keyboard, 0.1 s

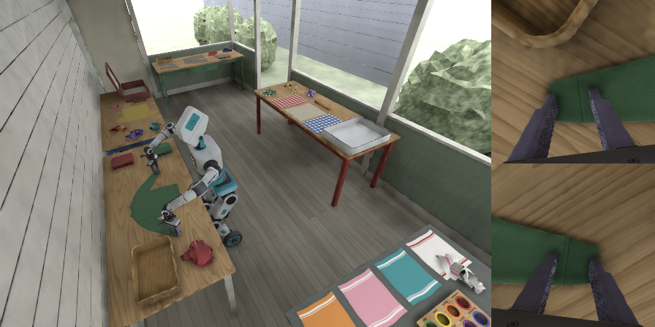R -938 1490 1726, 0 100 0, 24 0 97, 44. L -591 1489 1029, 0 100 0, -92 0 39, 44. Base. Camera 1506, -3 64 77, 100 5 0

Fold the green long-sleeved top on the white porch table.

R> f1
